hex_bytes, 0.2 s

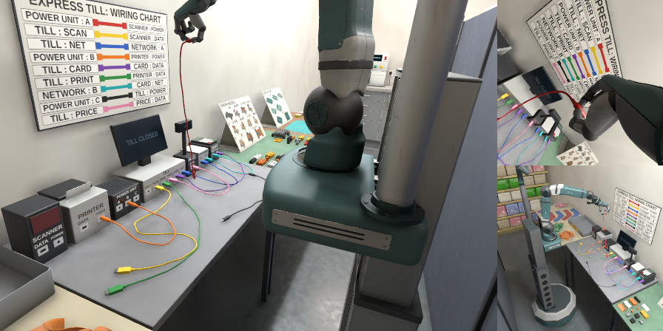R -175 -7 1007, 8 90 42, -93 -9 36, 0, tips 19 35 106, 19 55 108, 7 46 62. Base. Camera 1343, 2 36 93, 100 -5 0

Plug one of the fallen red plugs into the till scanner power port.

800800800800800800FFF8008008008008008008008008008207FF799
